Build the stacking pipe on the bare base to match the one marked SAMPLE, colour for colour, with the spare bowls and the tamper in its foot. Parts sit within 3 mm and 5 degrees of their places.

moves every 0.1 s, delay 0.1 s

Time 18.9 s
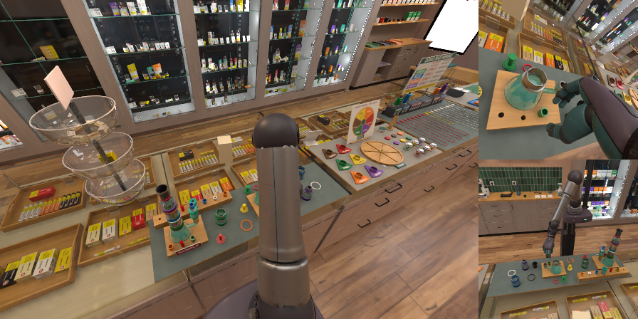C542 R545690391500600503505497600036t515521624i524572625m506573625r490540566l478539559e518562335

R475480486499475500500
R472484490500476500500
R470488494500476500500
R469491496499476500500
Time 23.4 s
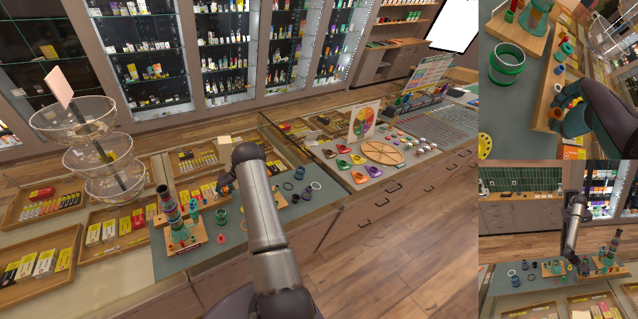C542 R479706410500600501401500484016t515530625i524561626m506561626r490540566l478539559e505594353

Rt501509498i499497499m500498498r500500498l501500498
Rt501512497i499496499m500497498r500500497
Rm500496498l501500497
R501496499t501511497i499494498m500494498r500500497
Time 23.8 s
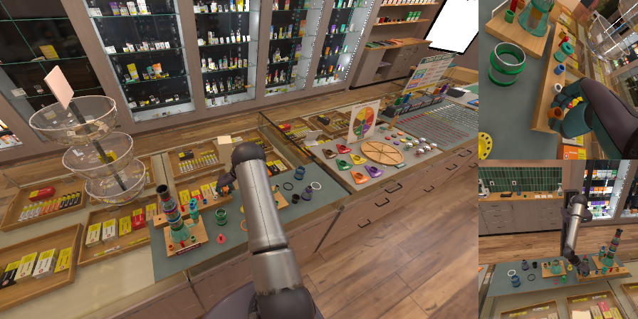C542 R479706410500600501401500484015t515531624i524561626m506561625r490540564l479539558e505594353

R501489499i499493498r500500497l501500498e504494499
R502480498l500500498
R505472497r500500497l500500498
R514468493t501511497l500500498
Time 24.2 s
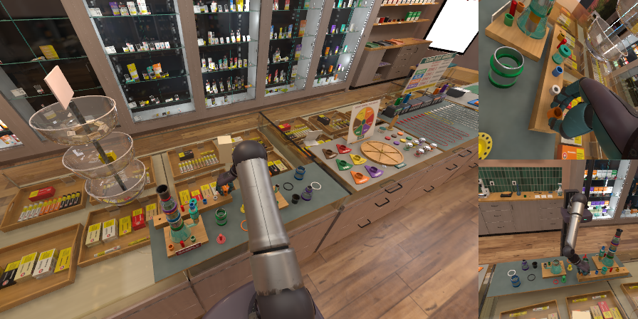C542 R480703409500600501401500484014t515531624i524561626m507560625r490540561l479539555e506592352

R528467486499500500500t501512497r500501497l500501498
R541470478499499500500l500501498
R551477473499498500500
R555487469499495500500r500501498l500501498
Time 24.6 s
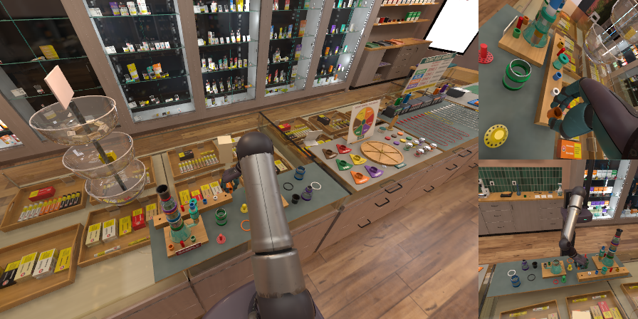C542 R489692405500600500401500483014t515531625i524561626m507560625r490541558l478540553e509583349

R557497468499493500500e527487495
R557507469499490500500
R557515472500488500500r499502499l500501500
R554523475500487500500
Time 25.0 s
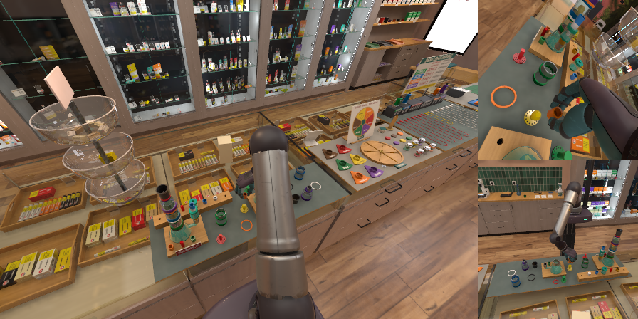C542 R507692395500600500403500475014t515531625i524561626m507560625r490542556l478541551e517577346

R549528478499487500500
R538529483499489500500
R525526489499491500500
R513519494
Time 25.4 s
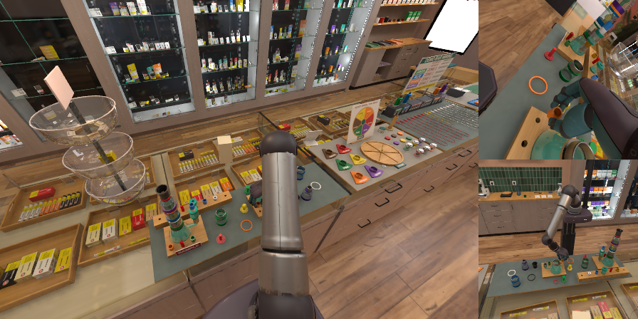C542 R523701389500600500407500462014t515531625i524561626m507560625r489543556l478542551e524582349

R505510497500497500500
hold
hold
hold
R499501499499500501500
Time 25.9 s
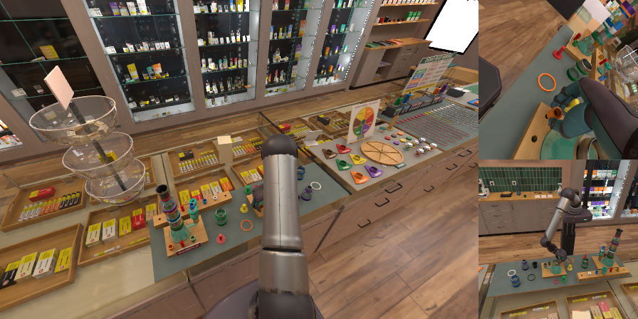C542 R525705388500600499409499459014t515531625i524561626m507560625r489543556l478542551e526586351

R499503500498500502500
R499504500
R500505499
R500505499
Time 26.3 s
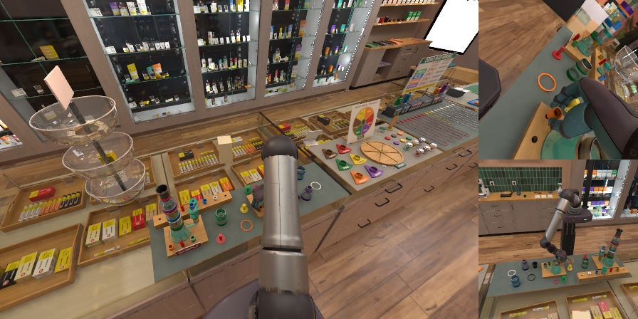C542 R525706388498600497409497459014t515531625i524561626m507560625r489543556l478542551e526588352

R500505499
R500505499
R500506499
R500506498
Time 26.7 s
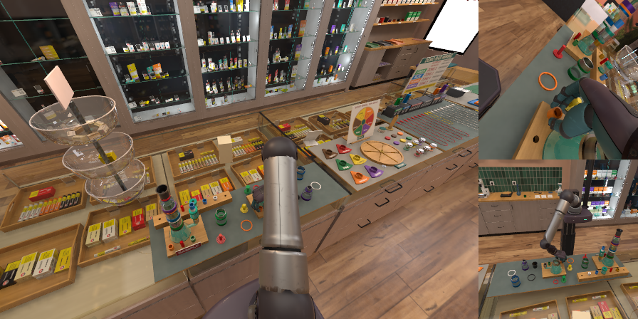C542 R525708388498600497409497459014t515531625i524561626m507560625r489543556l478542551e527589353

R500506498
R500505499
R500504499
hold
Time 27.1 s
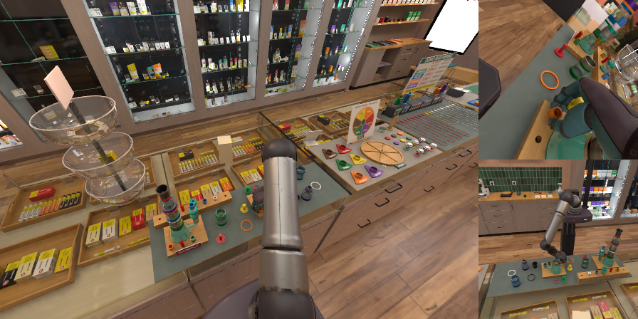C542 R525710388498600497409497459014t515531625i524561626m507560625r489543556l478542551e527591353

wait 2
Rt500506498i500497499m500497499
Rt501500500i500500501m500499500
Rt500498500i500502500m500502500
Rt500496500i500504500m500504500
Rt500491500i500510499m500510500r500499502l500499501
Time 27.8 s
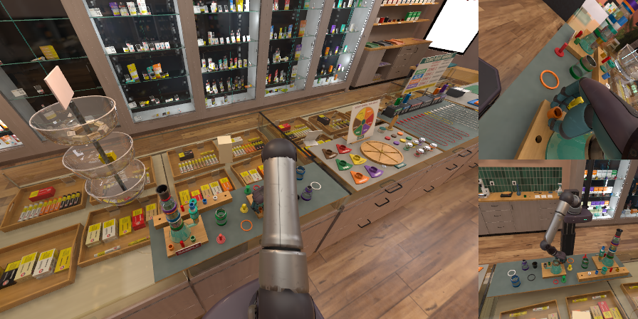C542 R525710388498600497409497459017t515530625i524562626m507562626r489543556l478542551e527591353

Rm500510500r501497503l501498505
Rt500496500i500505500m500506500r500499505l500499503
Rr500499503l501498505
Rr500501505l501499504
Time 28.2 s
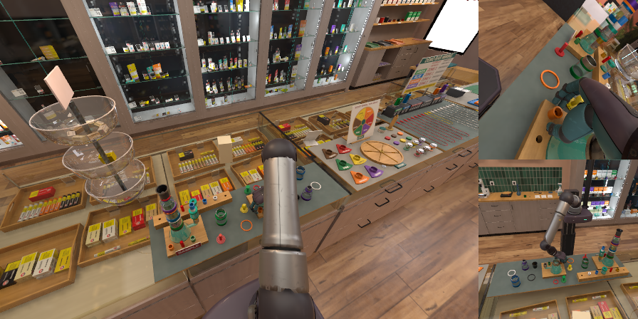C542 R525710388498600497409497459034t515522625i524571626m507571626r490541560l478540555e527592353

Rr500499505
R500494499t500502500i500499500m500498500r500499505
R500485499l500500502
R495476499500499500500t500501500l500500501e498483493
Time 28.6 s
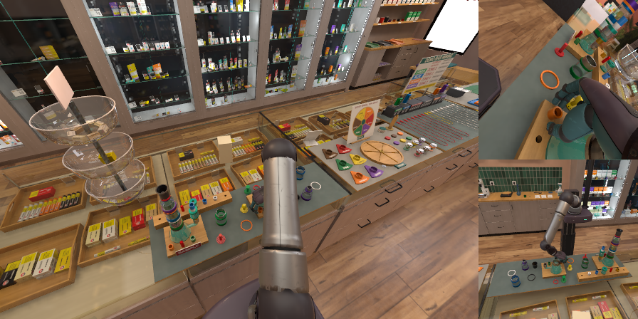C542 R525709388498600497409497459032t515524625i524570626m507570626r490540565l479539558e527591353

R487469499500497500500
R472467500500494500500
R456468501501491500500
R442472502501489499500
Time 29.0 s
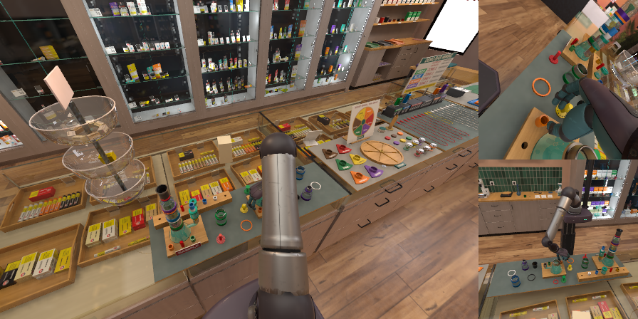C542 R519700388498600498411497455030t515524625i524570626m507569626r490540566l478539559e524585351

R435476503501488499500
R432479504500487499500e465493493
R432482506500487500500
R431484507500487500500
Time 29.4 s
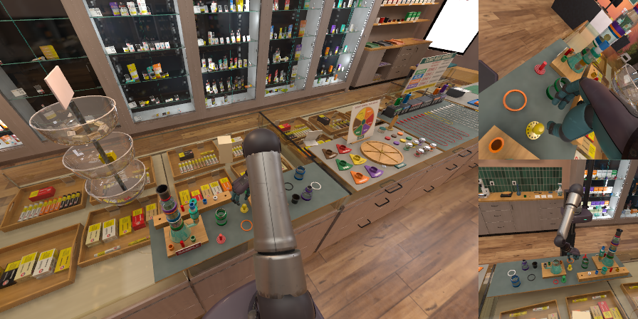C542 R499692390499600498418498443030t515524625i524570626m507569626r490540566l478539559e513580348

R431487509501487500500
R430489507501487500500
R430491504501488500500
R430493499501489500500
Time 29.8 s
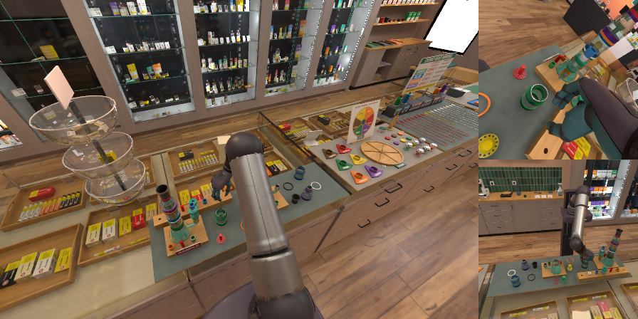C542 R476688392500600499427499431030t515524625i524570626m507569626r490540566l478539559e502581346

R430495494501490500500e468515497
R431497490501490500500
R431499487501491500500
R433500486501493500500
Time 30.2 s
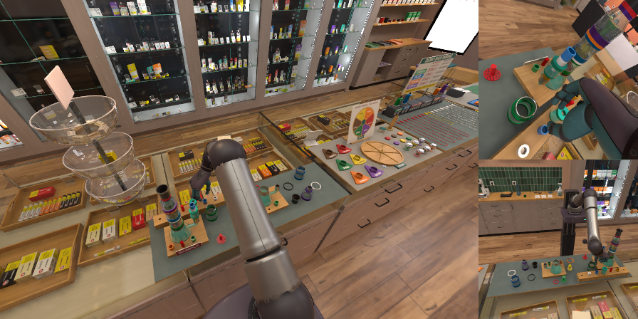C542 R452687391501600499436500423030t515524625i524570626m507569626r490540566l478539559e491586345

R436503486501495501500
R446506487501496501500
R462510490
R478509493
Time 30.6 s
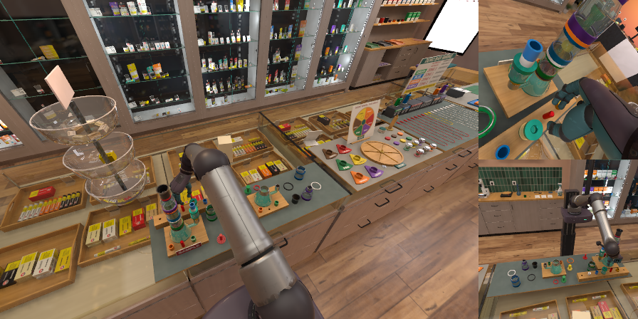C542 R432688387501600500441500419030t515524625i524570626m507569626r490540566l478539559e480592343

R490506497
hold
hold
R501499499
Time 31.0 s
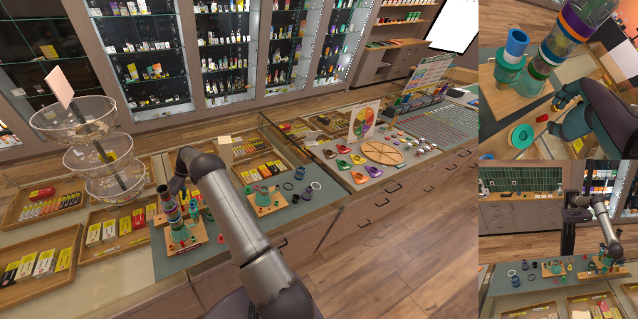C542 R428690386500600500441500419030t515524625i524570626m507569626r490540566l478539559e477596342

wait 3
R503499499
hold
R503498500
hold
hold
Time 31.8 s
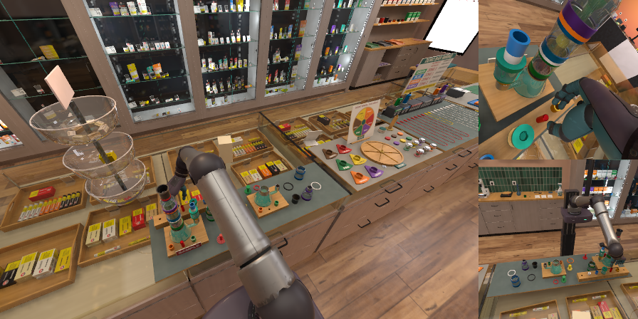C542 R428690386500600500442500419030t515524625i524570626m507569626r490540566l478539559e477595342

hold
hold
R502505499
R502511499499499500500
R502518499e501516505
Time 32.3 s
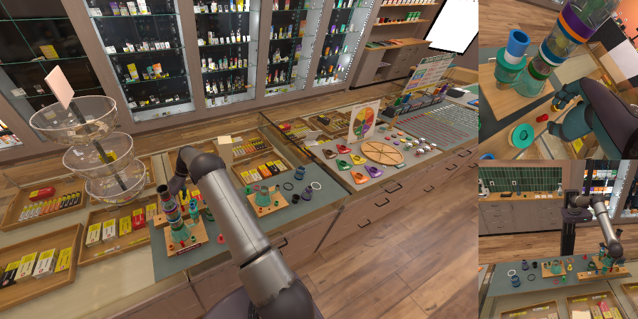C542 R428690386500600500441500419030t515524625i524570626m507569626r490540566l478539559e477596342

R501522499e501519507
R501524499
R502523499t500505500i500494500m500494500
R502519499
